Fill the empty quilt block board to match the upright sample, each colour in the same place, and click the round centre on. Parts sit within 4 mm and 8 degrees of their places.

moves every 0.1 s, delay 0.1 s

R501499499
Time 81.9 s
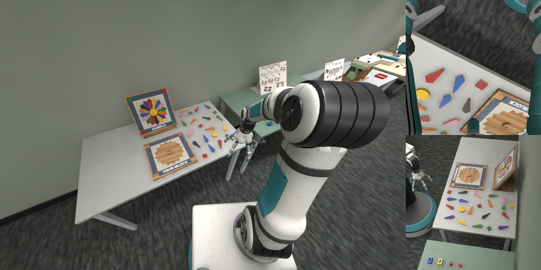C549 R552664368500600500400500494158t500410647i585472647m553573647r447573647l415472647e546536290

Ri502499499l498499499
Ri510497495l490497495
Ri519494489l481494489
Ri518494489l482494489
Ri516495489l484495489
Ri512496490l488496490
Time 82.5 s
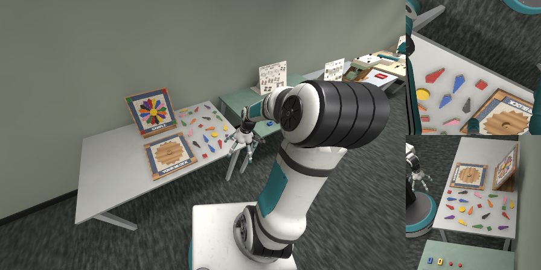C549 R552664368500600500400500494158t500410647i603467637m553573647r447573647l397467637e546536290

hold
Ri505499496l495499496
hold
R498501502500499500500t500504500i501500500m498497500r502497500l499500500
R493504507500498500500t500507500m496494500r504494500
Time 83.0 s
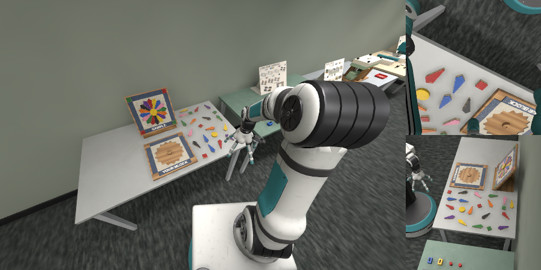C549 R552664368500600500400500494158t500410647i613464629m553573647r447573647l387464629e546536290

R484510516500496500500t500510500m494492500r506492500
R475517526500493500500t500511500m494491500r506491500
R467522536501490500500t500509500m494491500r506491500
R461526542501488501500t500507500m494491500r506491500
R457528545501488501500t500505500m493491500r507491500
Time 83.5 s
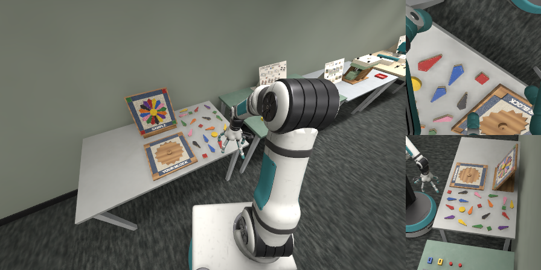C549 R540672381501600500402501481134t500425647i613464629m544560647r456560647l387464629e543541303

R457529546501488501500t500505500m493491500r507491500
R460526543501488500500t500506500m493491500r507491500
R464523538501489500500t500507500m493491500r507491500
R473517528501492501500t500508500m493491500r507491500
R483511518501495501500t500508500m493491500r507491500
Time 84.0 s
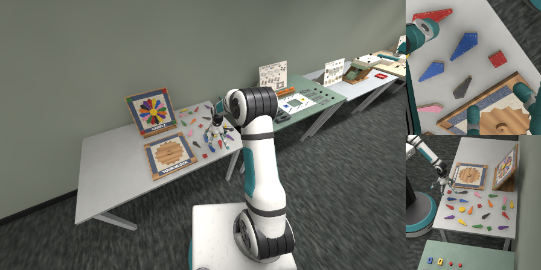C549 R518687403501600499408500461106t500434647i613464629m534547647r466547647l387464629e533558324

R492504509501497501500t500509500m493490500r507490500
R497501503t500509500m493490497r507490497
Rt500509500m493490493r507490493
Rt500509500m493490489r507490489
Rt500510499m494491488r506491488
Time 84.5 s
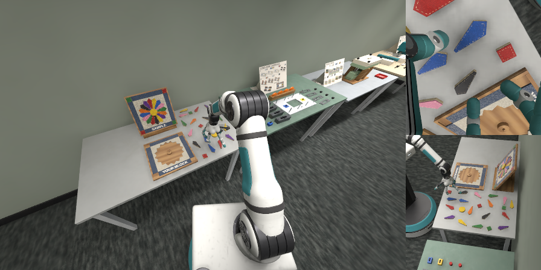C549 R515689407500600500409500458072t500447647i613464629m523532643r477532643l387464629e531563329

Rt500511495m498497494r502497494
R502498499t500511492m498497496r502497496
R503498498t500511489
Rt500510491m500500499r500500499
Rt500508497i499500501m497496497r503496497l501500501
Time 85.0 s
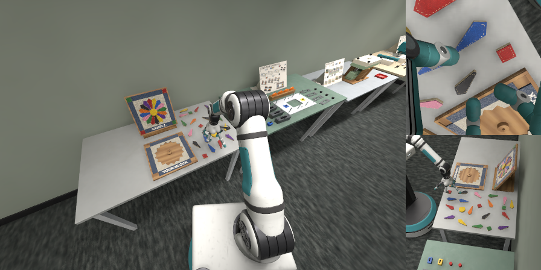C549 R515689407500600500409500458050t500464637i613464629m519525633r481525633l387464629e531563328

Rt500498502i500499500m499500500r501500500l500499500
Rt500499498
Rt500501498i500500499m499499500r501499500l500500499
R501503499t500501497m501500500r499500500e500505500
R501511499t500502498i501500499m501500500r499500500l499500499e500513500
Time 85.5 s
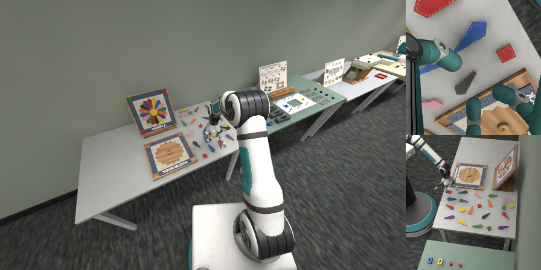C549 R515689407500600500409500458045t500468634i610464631m517524632r483524632l390464631e531563328

R501519499e500520501
R501524500i502499498l498499498e500523502
R501525500i504499496l496499496e499524503
R501522499e500522501
R501519499e500521500
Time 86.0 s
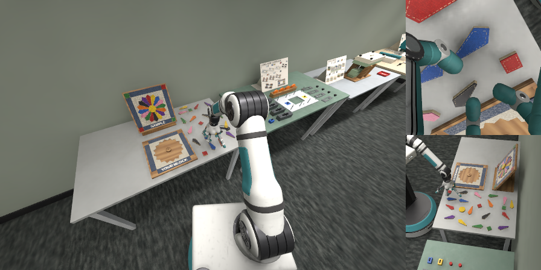C549 R515691407500600500409500458045t500469632i610464632m518525632r482525632l390464632e531563329

R501519499e500521500
R501519499e500521500
R501519499e500521500
R501519499e500521500
R501517499e500520499
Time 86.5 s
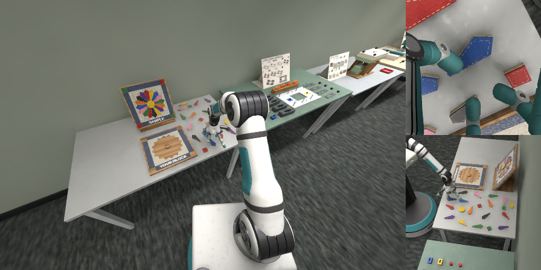C549 R515690407500600500409500458045t500469632i611464631m518525632r482525632l389464631e531562329

R501511499e500516498
hold
hold
hold
hold
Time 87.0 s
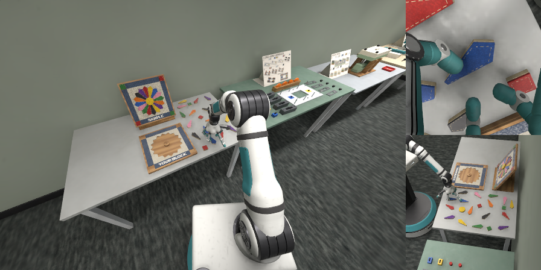C549 R515689407500600500409500458045t500469632i611464631m518525632r482525632l389464631e531563328

hold
R501508499t500501500i502499498m498498500r502498500l498499498
R501517499t500499501m499500500r501500500
R501521500t500501500i500500499m499499499r501499499l500500499
R501518500i502499498m499498500r501498500l498499498
R501513499t500503500m497496500r503496500
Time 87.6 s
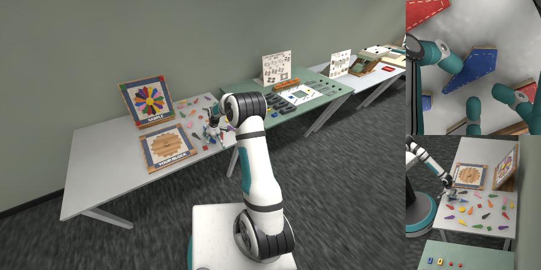C549 R515695407500600500409500458044t500469633i610464631m517524632r483524632l389464631e531566331

R501508499
Rt500503500m497496500r503496500
Rt500505500m497496500r503496500
Rt500505500i501500499m497496500r503496500l499500499
Rt500505500m497496500r503496500
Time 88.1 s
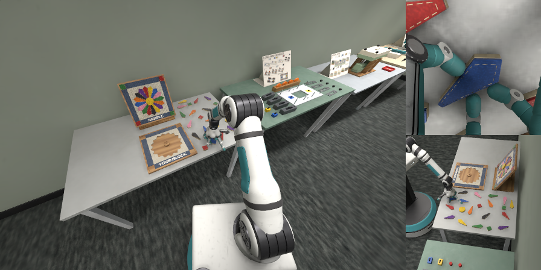C549 R515699407500600500409500458033t500474633i612463630m514519632r486519632l388463630e530568333

Rt500499500m501500500r503496500
Rt500501498m500498498r500499499l499500499
Rt500502498i499500500m499498498l501500501
R501495499t500504498i498501501m498497499l502501501
R500490499t500503499i498501502l502501502
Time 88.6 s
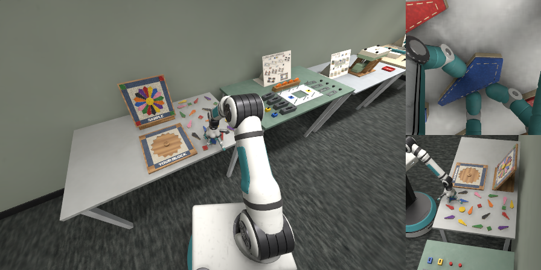C549 R515699407500600500409500458029t500475633i610464631m513518633r488516632l389464631e530568333

R496481498501503500500m499497499r500499500
R489475497501506500500l504501503
R477472495500511500500i501500499r501499500l502500502
R466474493500516500500
R456483492500521500500l502501501
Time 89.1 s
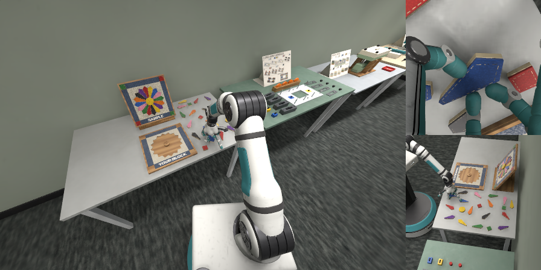C549 R510689406500600501406500466028t500476633i608465634m512518633r488517632l394465635e528563328

R451493490500524500500i499500501l501501501
R449499489500524500500i498500502
R448499490500524501500l502501501
R448499490500525501500i500500499l501500501
R448499490500525501500
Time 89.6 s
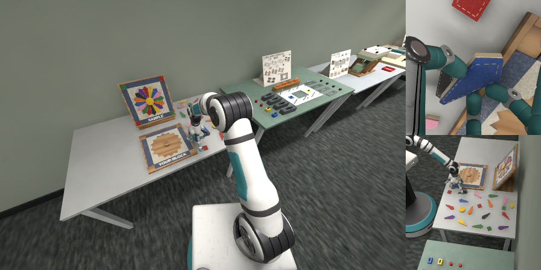C549 R484685401501600501400501508028t500476633i606465635m512518633r488517633l394466636e517563324

R448499489501525501500i501500499r500499499l501500500
R448499489501525501500i498501502l499500499
R448499489500525501500
R448499490500525501500t500502499l501500500
R447499490501525501500
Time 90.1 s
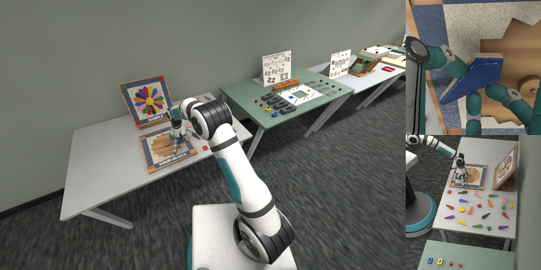C549 R456685396501600501414500552028t500476633i605466636m512518633r488517632l395466636e504569323

R447499489501525501500
R447500489501525501500
R448502489500525501500
R452506490500523501500
R459510492501520501500
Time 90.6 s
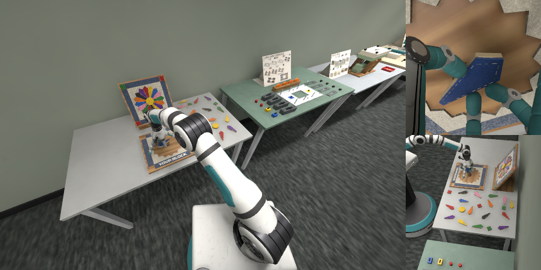C549 R425686390501600502450499587028t500476633i604467637m512518633r488517632l397466637e488585321

R471510494501514501500
R483508495500509501500
R493503498
hold
R501498499501500501500
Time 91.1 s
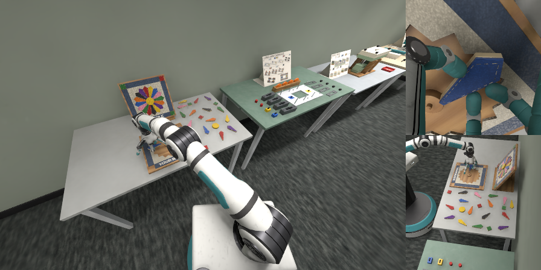C549 R413691388501600502468499595028t500476633i604467637m512518633r488517632l397466637e483594320

hold
hold
R503502499501499499500m500496498r499499500l499500500
R505506500502498499500
R506507501502498499500
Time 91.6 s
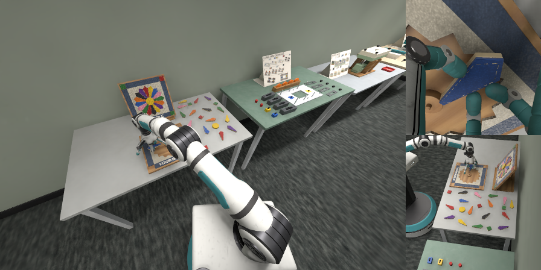C549 R414691388501600503468498595028t500476633i604467637m512518633r488517632l397466637e483593320

R507505502
R509503503
R509500503
hold
R502499500
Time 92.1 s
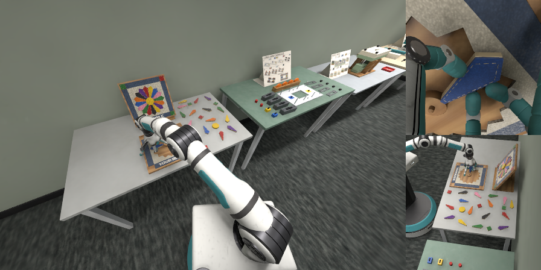C549 R417694389502600505466496594029t500475633i604467637m513517633r488516632l396466637e484593321

R501502499
R502504499t500502499m499498498
R502503499t500501500m500499500
R501501499t500499500m500501500r500501500
Rm501501500r499501500
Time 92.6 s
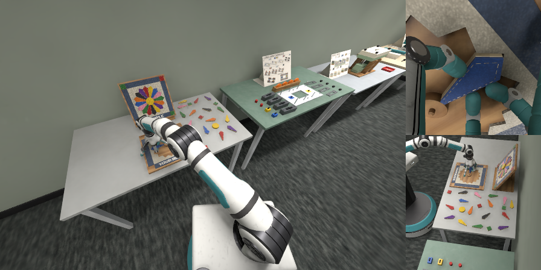C549 R417696390502600505466496594029t500475633i604467637m513517633r488516632l396466637e484593321

Rt500499500
Rt500498500m501501500r499502500
R501498499t500497500m502503500r498503500
R501495499t500496500m503503500r497504500
R501492499t500498500i504499497m503504500r497504500l496499497
Rt500500499i506498495l494498495
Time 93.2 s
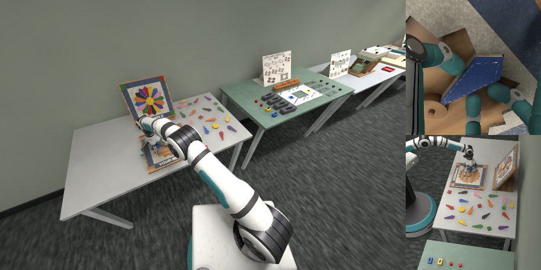C549 R417695390502600505466496594036t500471633i604467637m515520633r486519632l396466637e484593321

R502497499i507497494l493498494
Ri506498495l494498495
Rt500501500
R501498499l498499498
R501495499i501500499
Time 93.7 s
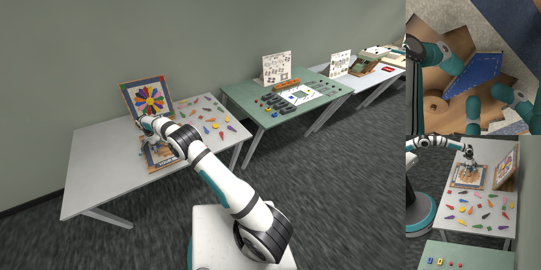C549 R417694390502600505466496594040t500471632i612464630m517523633r484522632l388464630e484592321

R502490500
R507486501500502500500l497499497
R515483504500504500500i502499498
R528482509500507501500
R540483513500510501500
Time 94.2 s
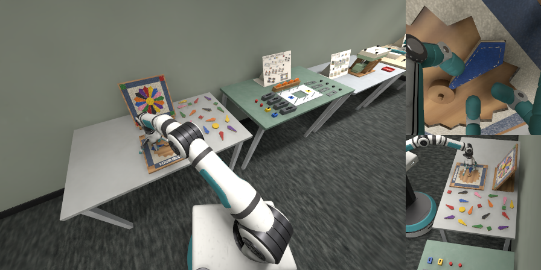C549 R420689391502600505468496595040t500472633i611464631m517523633r484522632l389464631e486588321

R551489517500513501500l498500498
R557495519500514500500
R560498520500515500500
R560499520500515501500l498499498
R560499520500515501500
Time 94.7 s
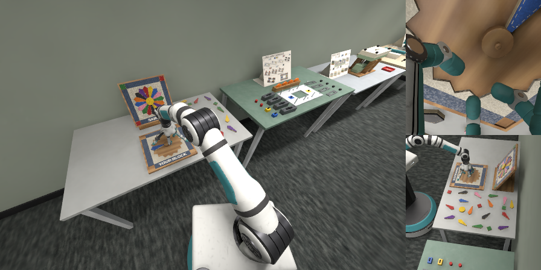C549 R446685400502600504491496600040t500472633i613463629m517523633r484522632l389464631e499576324

R560499519499515500500
R559498520499516500500l499500499
R560499520500516500500
R560498520500515500500
R560498520500515501500
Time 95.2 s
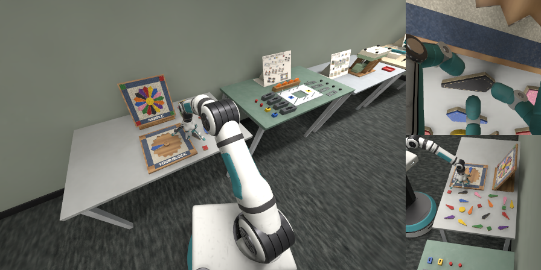C549 R477685412501600503520497598040t500472633i613463629m517523633r484522632l388464630e514571329

R559499520500515501500l498499498
R560499519500515500500
R559499519500515500500
R559498520500515500500
R560499520499515500500
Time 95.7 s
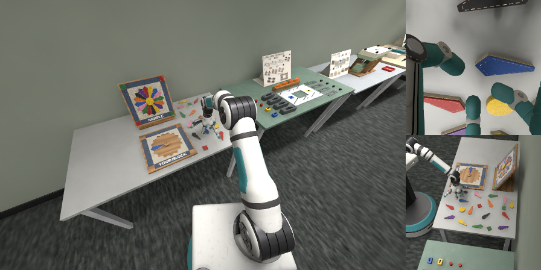C549 R509685423500600502546498589040t500472633i613463629m517523633r484522632l387463629e528572335

R560499520499515500500
R560500520500515500500
R558502520500515500500
R553506518500514500500
R546510515500512500500
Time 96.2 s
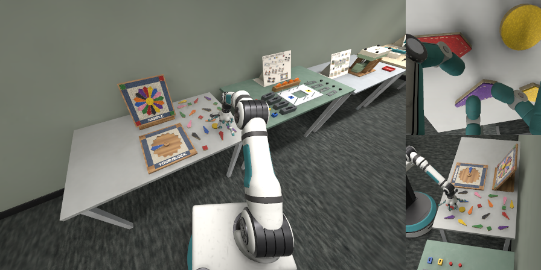C549 R540685434500600500569500572040t500472633i613463629m517523633r484522632l387463629e542580341

R533510510500508500500
R520508506501505500500
R509504502
hold
hold
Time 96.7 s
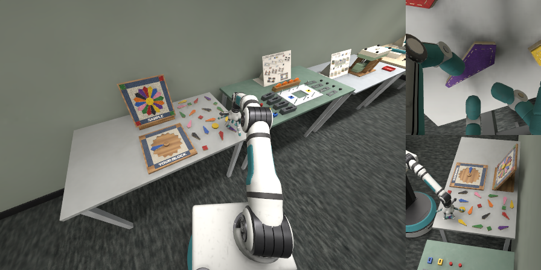C549 R555690439499600500578500562040t500472633i613463629m517523633r484522632l387463629e549589345

hold
hold
hold
R499499499
hold
hold
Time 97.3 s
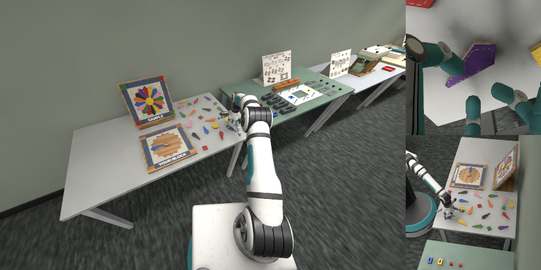C549 R554690440500600501578500562040t500472633i613463629m517523633r484522632l387463629e549589345

hold
R501506499
R501514500499499500500
R501518500
R500517500t500502500m498498499r501499500
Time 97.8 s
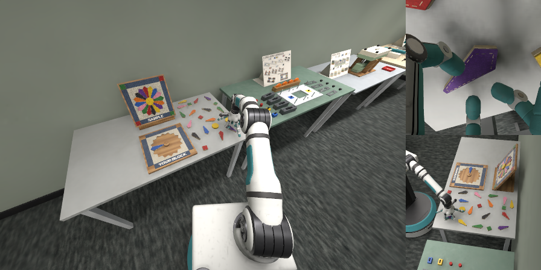C549 R555694440500600499578500563040t500472633i613463629m517523633r484522632l387463629e549591346

R500512499t500505500m496496499r503496500
R500507499
Rt500505500m497496500r503496500
Rt500499500m501500500r503496500
Rm501500500r503496500
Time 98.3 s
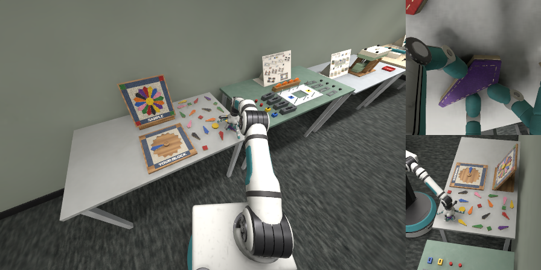C549 R554699440500600500578500563031t500476633i613463629m514520633r487519633l387463629e549595347

Rt500501499i499500500m499498499r501499499l501500501
Rt500503499i497501502l503501502
Ri497501503r499501499l504501503
Ri498501502l503501503
R501495499m500498499l505502504
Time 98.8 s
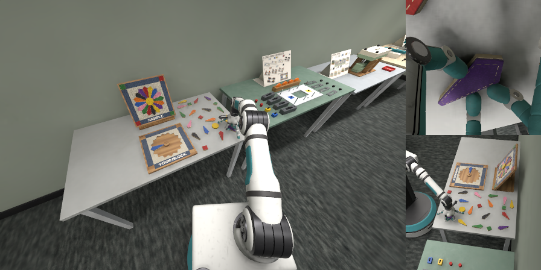C549 R554699440500600500578500563030t500476633i608465634m513520633r488517632l390464632e549595347

R500490498500499500500r500499500
R497481497500496500500
R491474495500492500500i499500500l503501502
R483471491500484500500
R476473487500475500500
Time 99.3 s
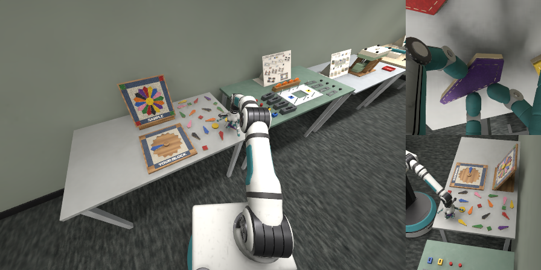C549 R552691439500600500572500570030t500477633i607465634m514520633r487518632l396466636e548590345

R469483484500468500500i497501502
R465493482500465500500
R463499481499463500500
R464499482499462500500
R464499482500462500500
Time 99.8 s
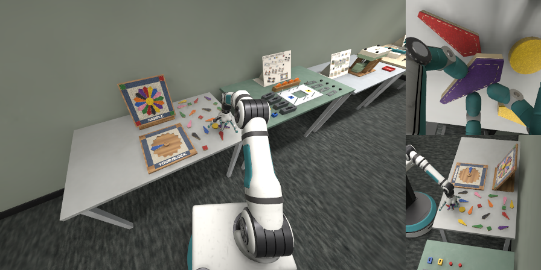C549 R534685430501600500518500598030t500477633i604466636m514520633r487518632l396467636e540577339

R464499481500463501500
R464499481500463501500
R464499481500463500500
R464499481500463500500
R464499481499463500500
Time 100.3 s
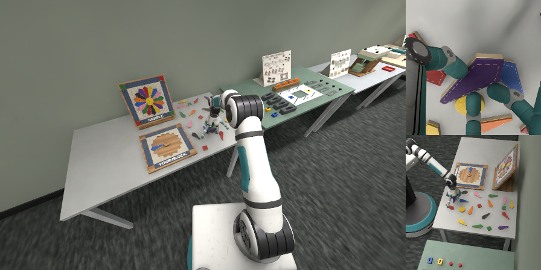C549 R515685420501600500451500587030t500477633i604466636m514519633r487518632l396467636e532570334

R464499482499462501500
R464498482500462501500
R464498481500463500500
R464499481500463500500
R464499481500463500500
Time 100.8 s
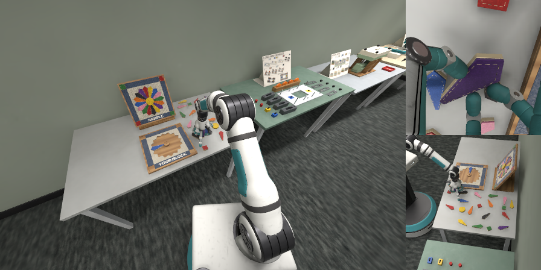C549 R495685411501600500406501535030t500477633i604466636m514519633r487518632l396467636e523567330

R465499482500463500500
R464499482499462500500m500497499r500498499
R464499481499462501500
R464499481500463501500
R465499481500463500500
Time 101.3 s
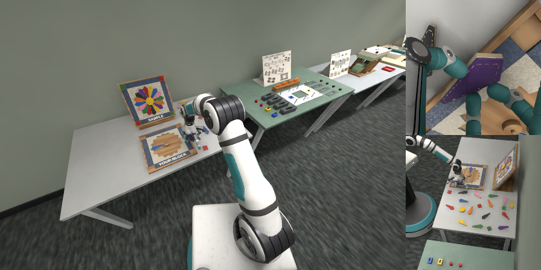C549 R476685401501600500406500466030t500476633i604466636m514519633r487517632l396467636e514566325

R464500481500463500500
R465502482500463501500
R468506484500466501500
R473509486500471500500
R481510490500480500500
